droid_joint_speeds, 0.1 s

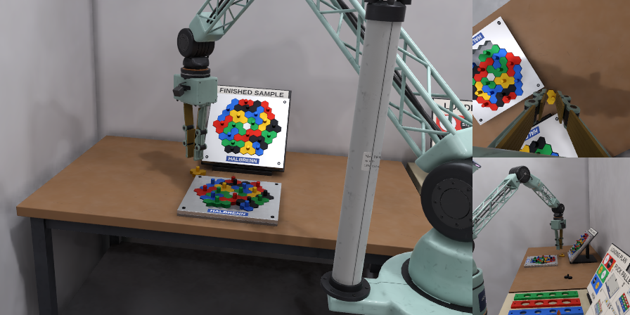R joints -45 46 84 0 51 -95, 654 619 87, -2 -2 -100, 64 77 -2, 26. Torso joints 93. Base. Camera -825 350 609, 94 9 -34, 11 -99 5

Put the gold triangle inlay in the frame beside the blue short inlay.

[0.00, 0.04, -0.05, -0.01, 0.02, 0.06, 0.85, 0.000, 0.000, 0.000, 0.00]
